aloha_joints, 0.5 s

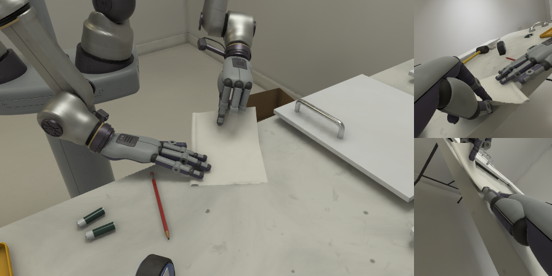R joints -42 75 104 -21 -35 -11, 425 273 691, 12 29 -95, 30 90 31, 34, tips 61 115 82, 33 159 106, 5 170 110, -22 162 105. L joints 61 27 145 -72 -55 4, 350 431 782, 36 -30 -88, -92 3 -38, 0, tips 17 -42 138, 23 -55 138, 6 -37 97, -11 -28 79. Camera 1000 293 1222, -79 12 -60, 18 98 -4
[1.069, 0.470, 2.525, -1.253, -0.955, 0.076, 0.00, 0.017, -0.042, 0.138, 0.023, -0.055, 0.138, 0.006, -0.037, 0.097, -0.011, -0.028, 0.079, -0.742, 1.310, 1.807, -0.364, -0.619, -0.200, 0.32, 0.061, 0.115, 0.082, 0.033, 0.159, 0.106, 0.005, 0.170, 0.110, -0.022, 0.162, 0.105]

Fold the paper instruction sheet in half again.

[0.794, 0.362, 2.469, -0.928, -0.669, 0.273, 0.00, 0.017, -0.059, 0.133, 0.022, -0.042, 0.133, 0.005, -0.035, 0.091, -0.011, -0.028, 0.071, -0.715, 1.328, 1.726, -0.422, -0.515, -0.162, 0.17, 0.061, 0.115, 0.081, 0.034, 0.157, 0.106, 0.005, 0.157, 0.124, -0.022, 0.162, 0.105]
